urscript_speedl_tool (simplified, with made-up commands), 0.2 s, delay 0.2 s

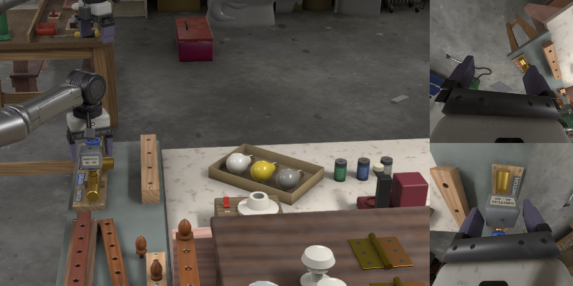R -302 791 1576, 0 100 0, -93 0 -37, 76. L -350 644 2061, 0 100 -2, 74 -2 -67, 94. Base. Camera 927, 0 44 90, 100 0 0

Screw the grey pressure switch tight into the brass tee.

right: speedl(in_tool([-0.001, 0.000, 0.002, -0.01, 0.00, -2.17]), a=5)
right: rq_move(50)
left: speedl(in_tool([0.000, 0.000, 0.000, 0.00, 0.00, 0.00]), a=5)
left: rq_move(0)
set_base([0.000, 0.000, 0.00])
